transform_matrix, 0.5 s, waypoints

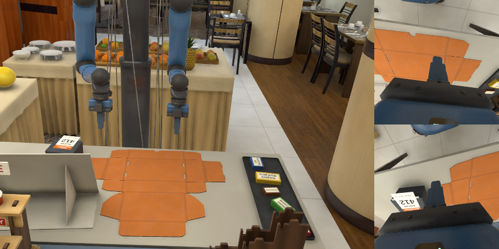R 340 -124 900, 14 -1 -99, 8 100 0, 0. L 370 215 900, 14 -1 -99, 9 100 0, 0. Base. Camera 1819 128 1643, -90 8 -44, 6 100 6
right matrix: -0.987 0.085 0.135 0.340 0.084 0.996 -0.014 -0.124 -0.136 -0.002 -0.991 0.900; gripper: 0.000
left matrix: -0.986 0.091 0.142 0.370 0.091 0.996 -0.009 0.215 -0.142 0.004 -0.990 0.900; gripper: 0.000
base: 0.000 0.000 0.000

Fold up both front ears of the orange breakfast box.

right matrix: -0.987 0.085 0.138 0.339 0.084 0.996 -0.012 -0.125 -0.138 -0.001 -0.990 0.901
left matrix: -0.985 0.091 0.144 0.369 0.091 0.996 -0.007 0.214 -0.144 0.006 -0.990 0.902
base: 0.053 0.057 0.071
